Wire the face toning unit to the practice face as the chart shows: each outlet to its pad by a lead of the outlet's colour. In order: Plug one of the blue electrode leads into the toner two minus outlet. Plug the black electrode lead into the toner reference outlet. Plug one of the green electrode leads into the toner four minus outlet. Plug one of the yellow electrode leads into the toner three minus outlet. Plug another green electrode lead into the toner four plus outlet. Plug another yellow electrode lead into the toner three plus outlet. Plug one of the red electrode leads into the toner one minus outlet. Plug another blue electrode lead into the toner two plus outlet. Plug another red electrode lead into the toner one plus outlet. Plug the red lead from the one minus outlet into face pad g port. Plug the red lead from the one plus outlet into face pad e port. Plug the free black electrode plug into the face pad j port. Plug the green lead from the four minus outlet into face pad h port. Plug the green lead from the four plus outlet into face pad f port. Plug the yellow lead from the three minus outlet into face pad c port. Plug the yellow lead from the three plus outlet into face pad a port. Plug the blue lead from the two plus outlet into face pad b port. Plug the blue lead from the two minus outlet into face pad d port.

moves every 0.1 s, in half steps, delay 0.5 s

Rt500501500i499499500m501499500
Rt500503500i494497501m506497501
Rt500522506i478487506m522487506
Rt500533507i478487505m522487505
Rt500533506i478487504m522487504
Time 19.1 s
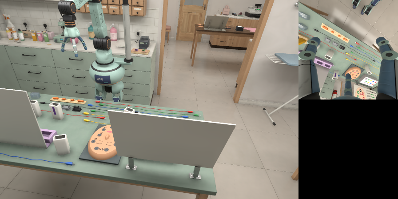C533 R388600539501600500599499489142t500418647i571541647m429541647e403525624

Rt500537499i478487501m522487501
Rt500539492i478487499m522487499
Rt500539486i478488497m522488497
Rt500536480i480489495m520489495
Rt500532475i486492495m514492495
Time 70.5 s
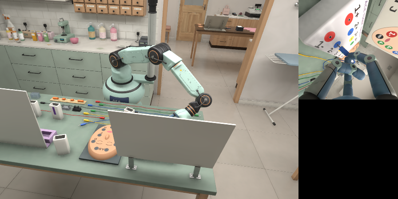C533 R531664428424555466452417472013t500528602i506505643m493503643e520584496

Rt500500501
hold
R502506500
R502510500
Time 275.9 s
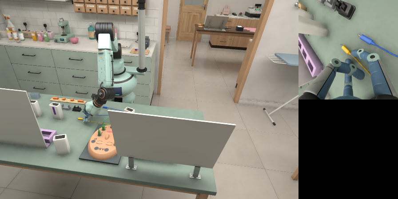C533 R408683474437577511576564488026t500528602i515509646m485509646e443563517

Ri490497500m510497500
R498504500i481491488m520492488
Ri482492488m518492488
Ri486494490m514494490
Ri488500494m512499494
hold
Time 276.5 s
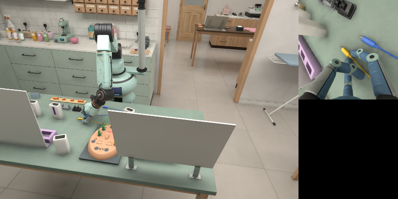C533 R407685475437577511576564488024t500528602i514507646m486507646e442564516

Ri489501495m511500494
hold
hold
hold
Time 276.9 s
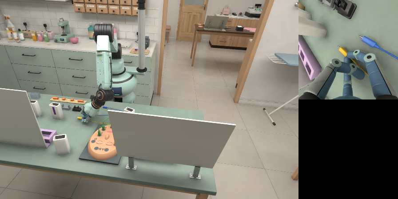C533 R407685474437577511576564488013t500528602i508500642m492501642e442565516

hold
hold
R508476500498500498500
R517450497498500491500
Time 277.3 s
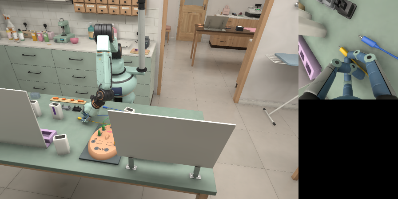C533 R407685475437577511576564488013t500528602i508502643m492502643e442565516

R531426496496502481500
R544412495494504468500
R559408490492504460500
R574408487489504455500
R586414481489504453500
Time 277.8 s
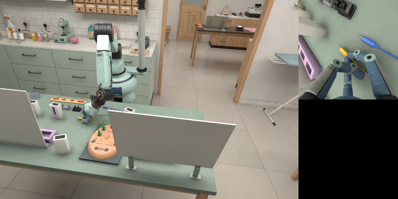C533 R407684474437577510576564487013t500528602i508502643m492502643e442563517

R591422476490504451500
R595430466490504451500
R594436458490502451500
R595444446488502449500
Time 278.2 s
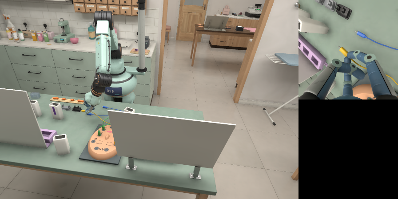C533 R417666473455589507587546483013t500528602i508502643m492502643e441548530

R587452432488504449500
R573466415490504451500
R558482397488504451500
R535506387488504449500
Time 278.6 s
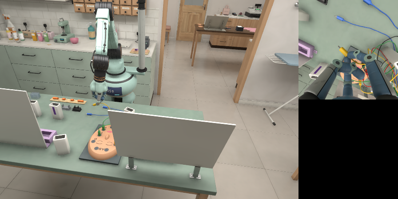C533 R437649467487599500597512478013t500528602i508502643m492502643e440539540

R510524382488504449500
R487544383486504450500
R469558392486504450500
R460572406488504451500
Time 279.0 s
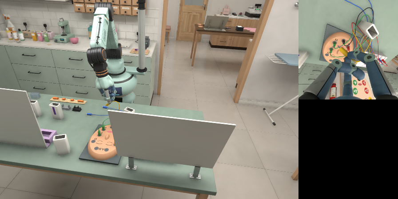C533 R457639453522597491594476476011t500528602i506502642m494502642e439541537

R459580420487504454500
R468572445488504467500
R482556470492502480500
R493540486496502489500
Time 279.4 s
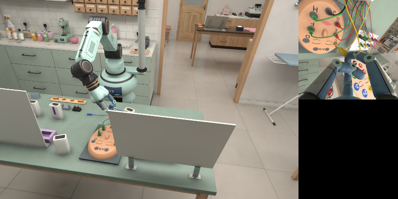C533 R462641431551585484581447477011t500528602i506502642m494502642e433559520

R497528493
R499518496
R500512498
R500506500
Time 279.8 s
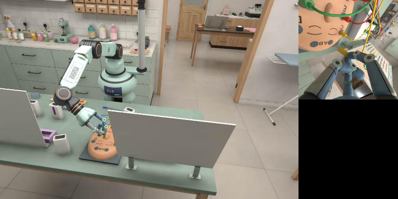C533 R454656411575561476558421481011t500528602i506502642m494502642e422587507

hold
hold
hold
hold
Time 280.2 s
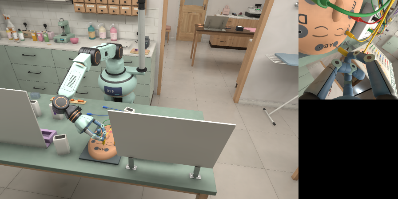C533 R453663409578557474554418482011t500528602i506502642m494502642e420596505

R509504494503500495500
R517508487506500493500
R517512487505500495500
R513512488
R510512490
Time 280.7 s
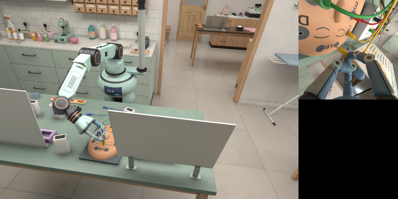C533 R453664409578557474554418482011t500528602i506502642m494502642e420596505

R508512491
R504508493
R500508498
R496504501
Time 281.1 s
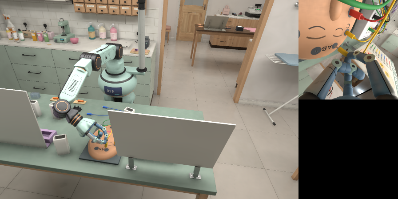C533 R456665407580555476551417479011t500528602i506502642m494502642e421603503

R491502504
R489502506
R489502506
hold
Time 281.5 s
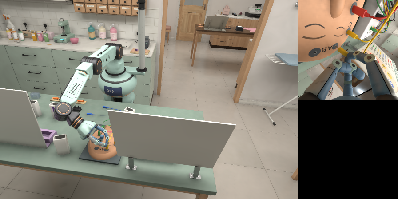C533 R457667405580555476551416479011t500528602i506502642m494502642e422608503

hold
R498502500
hold
hold
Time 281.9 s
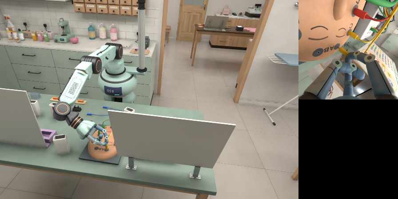C533 R456667406580555476551416480012t500528602i506503643m494504643e421607503

R498508500t500500499
R498514502
R495520503
R495524503
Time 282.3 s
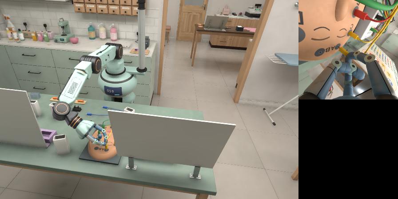C533 R455667407580555476551416480012t500528602i506504643m493504643e421607503

R493524503
R495524503
R500520498
R507516493
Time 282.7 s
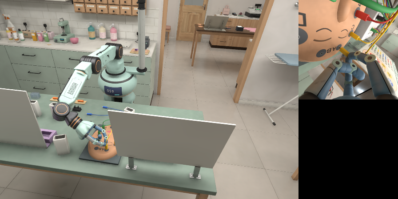C533 R455669407580555476551416480013t500528601i506505643m493505643e420607503

R509498494
R509486498
R506488499
R502492500
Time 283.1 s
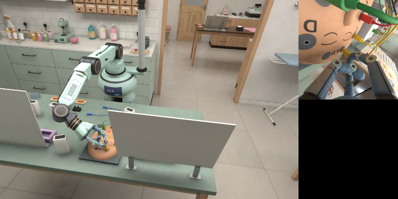C533 R454671407580554475550416480018t500528601i507509644m493509644e420609503

hold
hold
Ri508505501m492505501
Rt500500501i509505499m491505499
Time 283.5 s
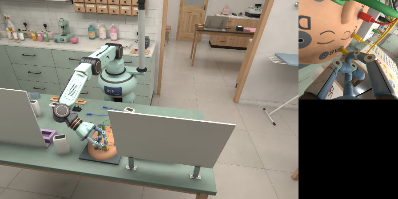C533 R455670407580555476551416479012t500528601i507502642m493502642e420609503

Ri509505499
Ri509505502m492505502
Ri503503504m497503504
Ri500502504m500502504
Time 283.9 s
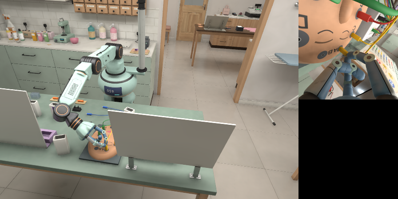C533 R455670407580555476551416479011t500528601i507502642m494502642e421608503

Rt500500499i498500503m502500503
hold
Rt500500499
hold
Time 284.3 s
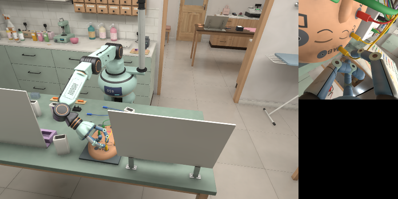C533 R455669407580555476551416479026t500528602i517508642m484508642e421608503

Ri499500500
Rt500500501
R498498502
R486484509501500504500
R471468521502500509500t500500501
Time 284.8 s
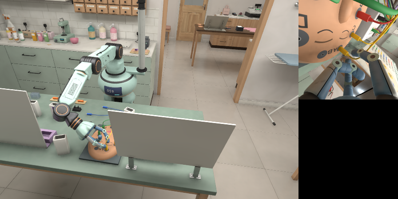C533 R455669407580555476551416479026t500528601i516508646m485508646e421608503

R466452544506498522500
R470444569509496535500
R477442593511496545500
R486454607514496552500
R495468613515494554500
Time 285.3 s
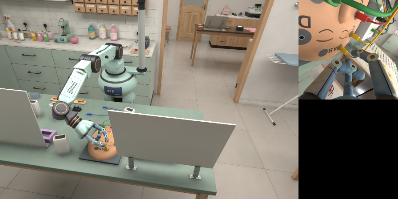C533 R453667408579556476553418479025t500528602i515508646m485508646e420605503

R498476618515494556500
R502488619515494556500
R504496621515496556500
R505506617515496556500
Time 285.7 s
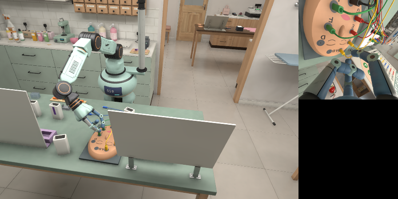C533 R446657424562576481572435475025t500528603i515509646m485508646e422576512

R507514618517496557500
R507522614515496556500
R508530612515496554500
R508540610515496554500
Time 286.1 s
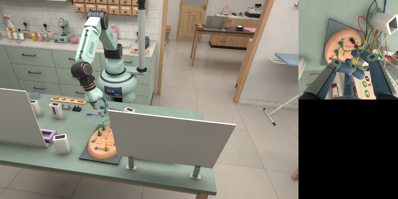C533 R445653450528596491592471473025t500528603i515509646m485508646e432550528

R507550608515496556500
R503560597514496554500
R501568586512496549500
R499564565510498539500
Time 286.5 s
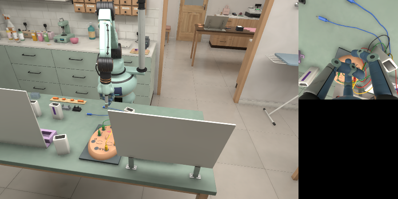C533 R445657476488599502596512475025t500528603i515509646m485508646e442539540

R496550540507498524500
R493536523503500513500
R494524511501500504500
R497516504
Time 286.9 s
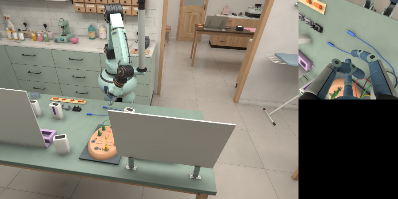C533 R445668499451586511584550481025t500528603i515509646m485508646e453542539

R498510502
hold
hold
hold
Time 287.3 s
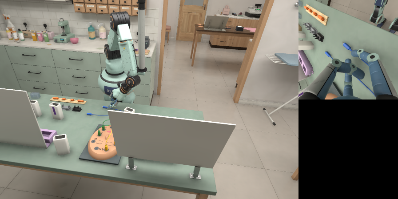C533 R444678507437577514575564484025t500528603i515509646m485508646e462551531

hold
R485514501
R473526505
R474526505
R481520504
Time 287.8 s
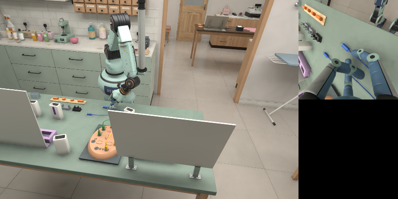C533 R443680507437577514575564484025t500528603i515509646m485508646e463552530

R491512502
R498506502m499502501
Ri502504502m498504502
Ri503507503m498507503
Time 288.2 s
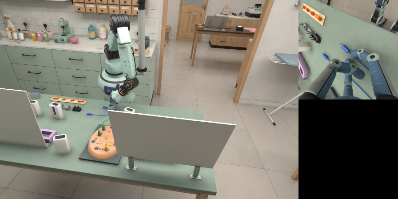C533 R440682508437577514575564484025t500528603i515509646m485508646e462554528

Ri491499501m509499501
Ri482493491m518493491
hold
Ri489497493m511497493
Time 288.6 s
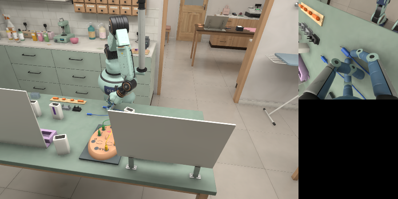C533 R438685508437577514575564484023t500528603i514506645m486506645e461555527

Ri491500496m509501496
hold
hold
hold
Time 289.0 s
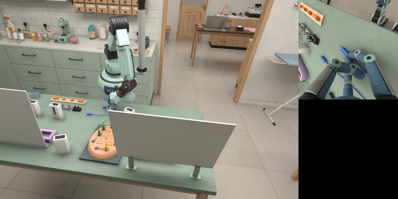C533 R438685508437577514575564484014t500528603i508503645m492503645e461555527

hold
hold
hold
R509474498498500498500
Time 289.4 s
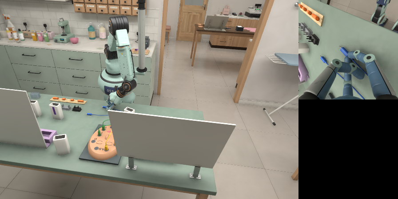C533 R438685508437577514575564484014t500528603i508503644m492503644e461556526

R522446494497500495500
R538422493497502487500
R553408490494504480500
R568404485491504476500
R577406483491504474500
R584410478491504474500
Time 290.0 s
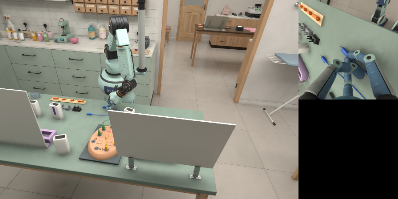C533 R439683508438577513576563484014t500528603i508503644m492503644e461554528

R589414475491504474500
R590416471491504472500
R586420467491504472500
R584418460491504472500
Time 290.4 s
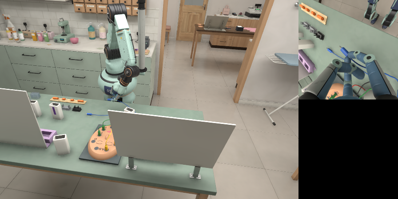C533 R450665506449585510583552479014t500528603i508503644m492503644e457540543

R583418454490504471500
R577420444489504473500
R570420435490502471500
R561428421491502472500
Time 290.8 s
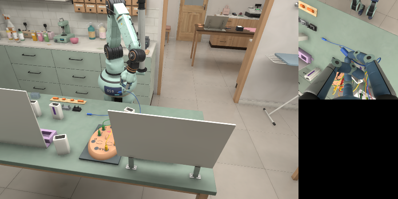C533 R470646500467594504591533474014t500528603i508503644m492503644e454532555

R550438406491504472500
R538454393490504471500
R528466383487504473500
R511486378487504473500
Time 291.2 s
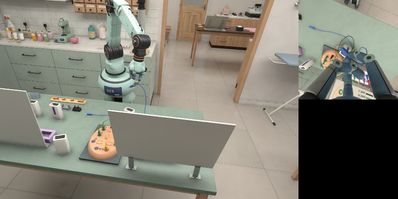C533 R488628490487599497594512469014t500528603i507503644m492503644e453530558

R493508374490504471500
R471530382490504471500
R453548392488504471500
R435558407487504473500
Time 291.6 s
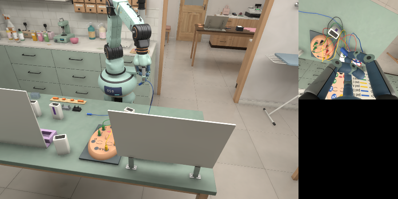C533 R500614470507599491594490467014t500528602i507503644m492503644e455534551

R422564421487504473500
R410568433488504471500
R397568442490504471500
R392566451489504473500
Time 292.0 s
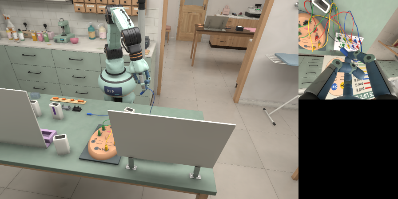C533 R500615444527595483589469466013t500528603i507503644m492503644e454544536

R392564460489504473500
R394566468489504473500
R393570474489504473500
R400574478489504473500
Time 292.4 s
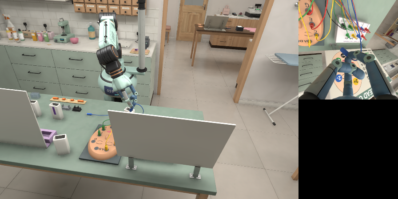C533 R485627426545586475579449467014t500528602i507503644m492503644e445553526

R410580482489504473500
R435572487492504480500
R463558492494502489500
R485542495497502493500
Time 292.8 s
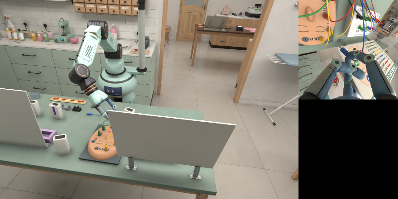C533 R462641417560573467566432470014t500528603i507503644m492503644e431563518

R493530496
R498518500
R500512500
R502506500
